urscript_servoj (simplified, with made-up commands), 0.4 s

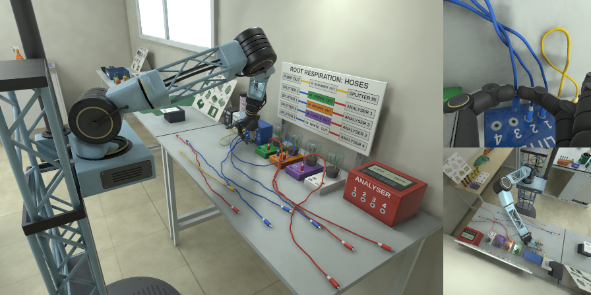R joints 16 69 52 88 -47 39 -49, 783 294 44, 2 34 -94, -7 94 34, 1, tips 0 -15 158, 30 117 164, 0 9 160, -30 116 164. Torso joints 606. Base. Camera -23 -839 659, 46 78 -43, 86 -51 0
servoj([0.2861, 1.2042, 0.9032, 1.5387, -0.8212, 0.6879, -0.8478])
rq_move(253)
set_thumb([0.000, -0.015, 0.158])
set_index([0.030, 0.117, 0.164])
set_middle([0.000, 0.009, 0.160])
set_ring([-0.030, 0.116, 0.164])
set_torso([0.606])
set_base([0.000, 0.000, 0.0000])

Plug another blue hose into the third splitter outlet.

servoj([0.2865, 1.2112, 0.9100, 1.5111, -0.8120, 0.7092, -0.8674])
rq_move(255)
set_thumb([0.000, -0.012, 0.156])
set_index([0.030, 0.120, 0.161])
set_middle([0.000, 0.005, 0.157])
set_base([0.000, 0.000, -0.0001])
